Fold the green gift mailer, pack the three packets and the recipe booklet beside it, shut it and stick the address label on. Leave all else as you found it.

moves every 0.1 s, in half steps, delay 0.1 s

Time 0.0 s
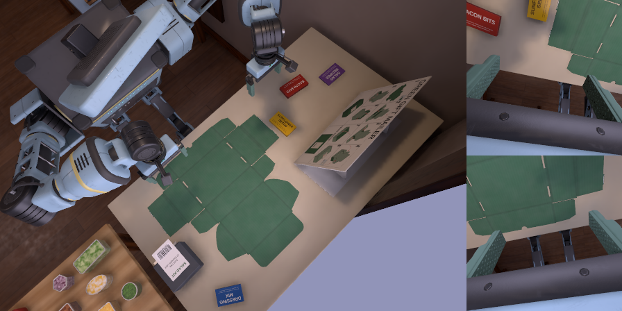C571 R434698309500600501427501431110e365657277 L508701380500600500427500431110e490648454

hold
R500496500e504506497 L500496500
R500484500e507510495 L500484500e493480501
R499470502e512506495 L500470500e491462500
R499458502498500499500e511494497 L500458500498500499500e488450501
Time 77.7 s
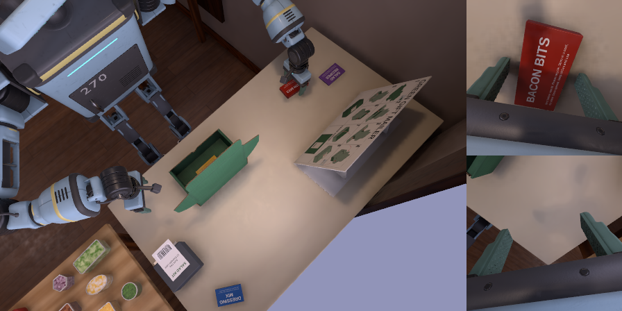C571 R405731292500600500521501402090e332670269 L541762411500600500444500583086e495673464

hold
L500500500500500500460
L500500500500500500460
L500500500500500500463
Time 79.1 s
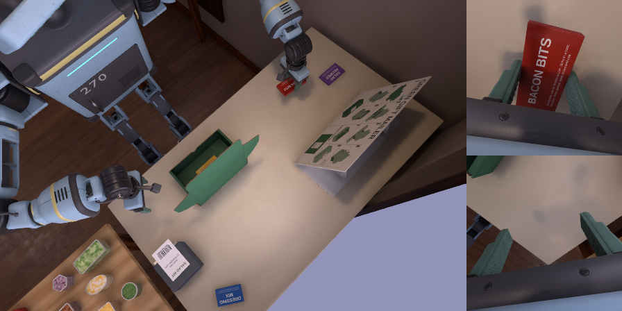C571 R405731292500600500521500402090e332670269 L535751406501600500443501582056e494669467

L432478427500496500500e510496476
L431478429500496500500
L431478429499496502500
L430478426499496502500
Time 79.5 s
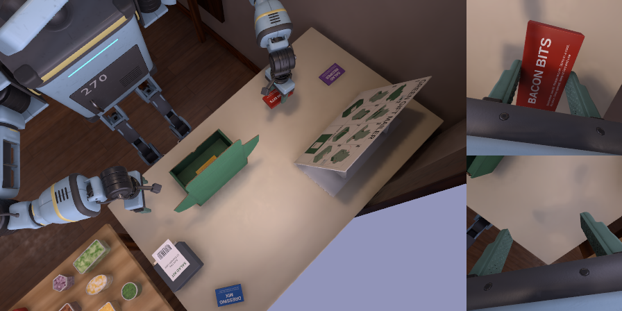C571 R405731292500600500521501402090e332670269 L520746390501600500441500581056e496669462

L429480428
L429478428500496500500
L429478428499496502500e510500442
L431480429499496502500
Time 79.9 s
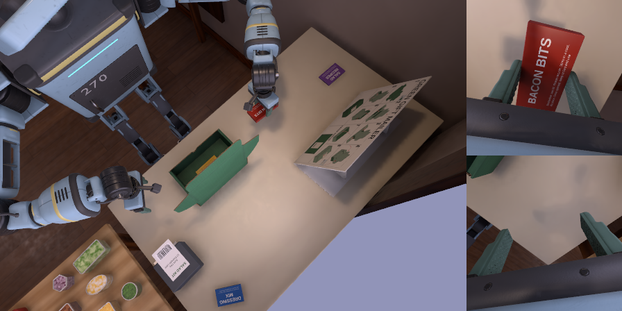C571 R405731292500600500521500402090e332670269 L505741374501600500438501579056e498670452

L431480429
L429482428500496500500
L429484428500496500500
L427490428499498502500e493504422
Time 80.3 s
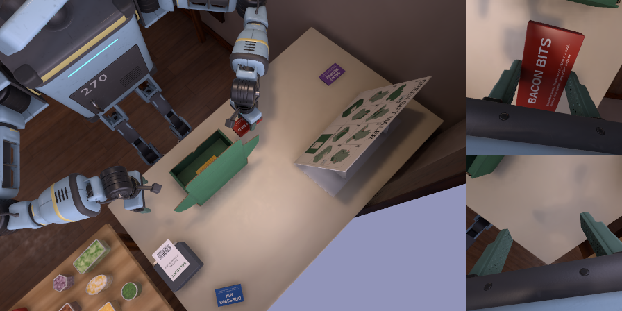C571 R405731292500600500521500402090e332670269 L489737358501600500436501577056e499671437

L426496430499498502500
L425498432500496500500
L425500432500496500500
L425500432499496502500
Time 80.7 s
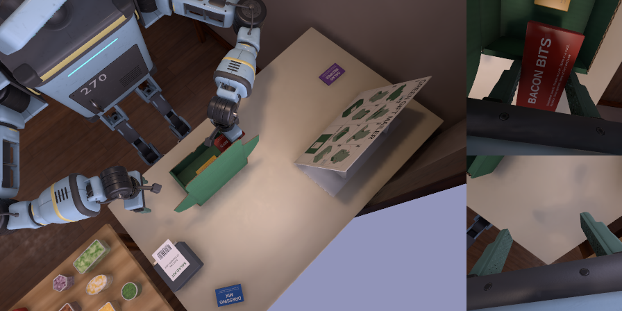C571 R405731292499600500521501402090e332670269 L473736343501600500434501575056e497673419

L423502431
L424508434500498500500e462506417
L427512440
L456508464
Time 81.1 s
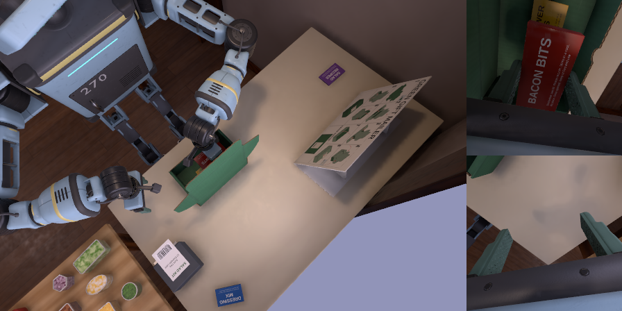C571 R405731292500600500521500402090e332670269 L456737328500600500433500574056e490676401

L485504490
hold
hold
hold
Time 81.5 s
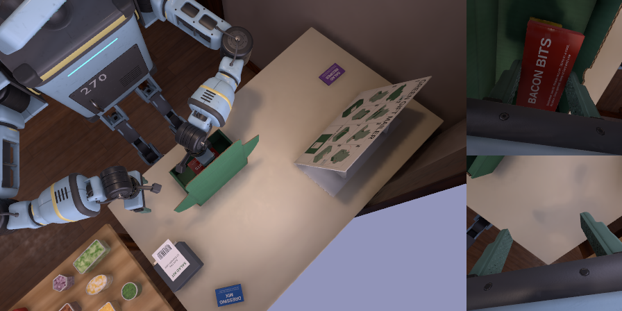C571 R405731292500600500521500402090e332670269 L453738325500600499433501574056e486677395

hold
R480500465 L504538497
R461500431 L507574495
R454500418 L505590494
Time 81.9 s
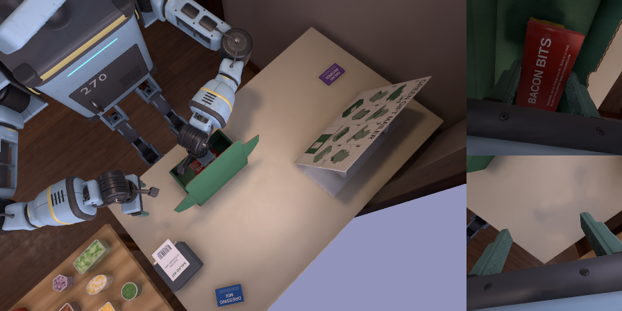C571 R404731289500600500521500402090e329669269 L453741325500600500433501574056e486678395

R456498419 L504580493
R456498419 L504552497
R456500419 L503518499
R456500419 L500504500
